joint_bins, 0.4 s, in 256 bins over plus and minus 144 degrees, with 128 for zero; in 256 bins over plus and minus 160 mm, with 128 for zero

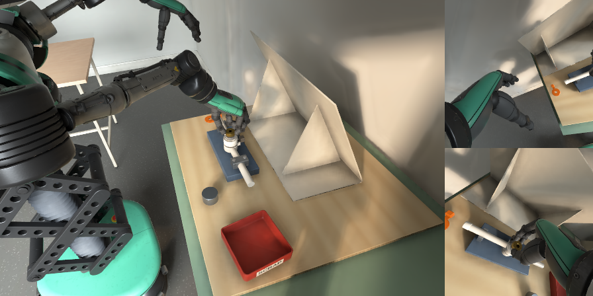R joints -34 113 39 119 67 -60 70, 519 -297 101, -1 0 -100, 97 -24 -1, 17, tips 17 32 124, 24 63 126, 6 66 126, -10 40 59, -21 40 53. L joints 115 18 -78 98 71 -97 77, 496 -41 261, 0 0 -100, -100 0 0, 96, tips 15 12 123, 21 -106 124, 4 -106 125, -13 -107 122, -28 -104 102. Torso joints 218. Camera 268 -786 533, 31 67 -67, 89 -46 -5

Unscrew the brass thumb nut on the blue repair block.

127 123 128 120 154 139 74 6 126 128 128 128 128 128 128 128 128 128 128 128 127 129 126 128 128 128 128 128 128 128 255 128 128 128 128 128 128 128 128 128 128 128 128 128 128 128 128
